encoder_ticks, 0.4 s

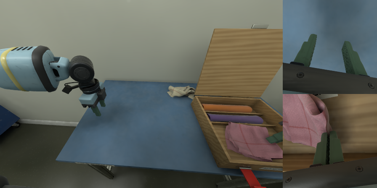R joints 134 89 -106 103 -77 87 10, 406 -496 67, -1 23 -97, 4 -97 -23, 2. L joints 142 47 -113 111 103 -79 -30, 477 226 95, 0 -1 -100, 100 0 0, 46. Torso joints 381. Base. Head 5 42. Camera 207 7 450, 74 6 -67, 9 -100 0
3573,3065,847,3216,1173,3039,2167,2,3660,2580,760,3316,3215,1153,1712,46,381,0,0,2048,2104,2525

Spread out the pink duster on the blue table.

3543,3073,840,3156,1161,3020,2086,5,3660,2580,760,3316,3215,1153,1712,46,381,0,0,2048,2103,2525
